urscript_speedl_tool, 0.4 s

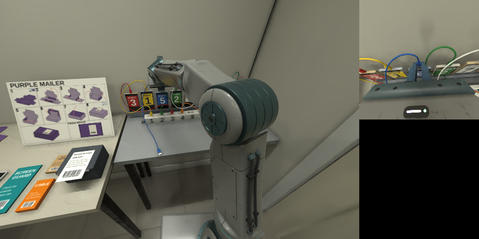R -105 272 652, -12 62 78, 99 0 16, 11. Head -2 38. Camera 464, 0 61 79, 100 0 0

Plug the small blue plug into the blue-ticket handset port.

speedl(in_tool([-0.005, 0.001, 0.002, 0.01, 0.00, 0.02]), a=5)
rq_move(255)
set_head([0.00, 0.00])
